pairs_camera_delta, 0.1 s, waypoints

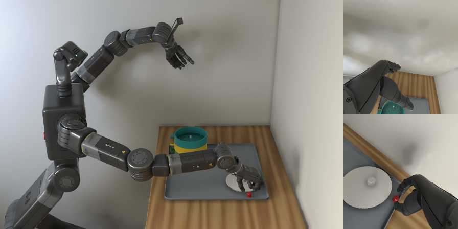R 306 293 1690, 8 83 56, 99 -15 9, 28, tips 15 25 124, 24 68 126, 7 68 125, -10 41 66, -21 39 60. L 75 -240 1976, 71 66 26, 29 7 -95, 96, tips 15 12 123, 21 -106 124, 4 -106 125, -13 -107 122, -28 -104 102. Base. Camera 1055, -3 -90 -43

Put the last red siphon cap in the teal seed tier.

R: position x=+0 y=+2 z=+1 rotation rx=+0.2 ry=-0.1 rz=-0.5 grip=-1 thumb thumb_x=+0 thumb_y=+0 thumb_z=+0 index index_x=+0 index_y=+0 index_z=+0 middle middle_x=+0 middle_y=+0 middle_z=+0 ring ring_x=+0 ring_y=+0 ring_z=-1 little little_x=+0 little_y=+0 little_z=+0 | L: position x=-1 y=+0 z=+0 rotation rx=-0.2 ry=+0.1 rz=-0.1 | base forward=+0 left=+0 turn_left=+0.0
